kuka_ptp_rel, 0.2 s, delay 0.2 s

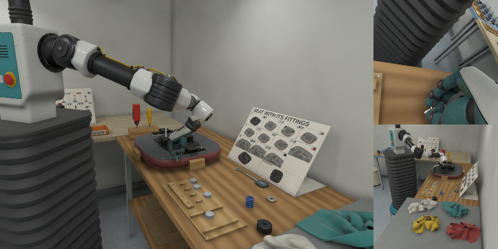R joints -14 72 95 107 -85 -104, 269 -455 74, 0 0 -100, -23 97 0, 2, tips 15 38 124, 25 55 125, 6 56 125, -10 41 61, -21 40 55. Torso joints 399. Base. Camera -635 -788 473, 92 30 -26, 31 -95 2

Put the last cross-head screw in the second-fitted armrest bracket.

PTP_REL {A1 8.96, A2 -7.72, A3 1.12, A4 -6.15, A5 -6.43, A6 8.98}
GRIP(0.0)
